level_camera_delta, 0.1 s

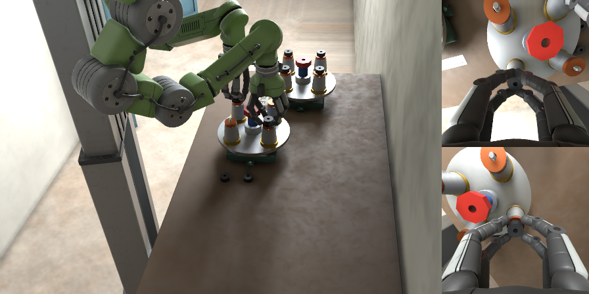R 65 809 1120, 0 100 0, 89 0 -45, 18, tips 18 -17 147, 18 17 147, -18 18 147, -18 -17 147. L -19 812 1251, 0 100 0, -44 0 -90, 0, tips 19 4 146, 18 -5 146, -18 -5 145, -18 5 145. Base. Camera 960, -5 63 78, 100 8 0

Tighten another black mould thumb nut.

R500500500500511500490t500505500i500495500m500495500r500505500 L500499500500499500500t499504500i500500499m500498500r500502500 B500500500
